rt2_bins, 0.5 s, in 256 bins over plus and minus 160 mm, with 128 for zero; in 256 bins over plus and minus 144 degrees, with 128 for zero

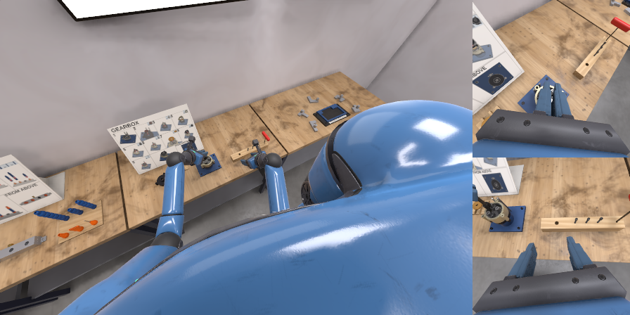R 443 -290 136, 63 11 -77, 17 -99 0, 60. L 577 -90 148, 38 -59 -72, -84 -54 -1, 9. Base. Camera 90 -32 881, 45 -24 -86, -47 -88 0

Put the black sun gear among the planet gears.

0 128 128 128 128 128 128 91 128 128 115 128 128 128 255 128 128 128
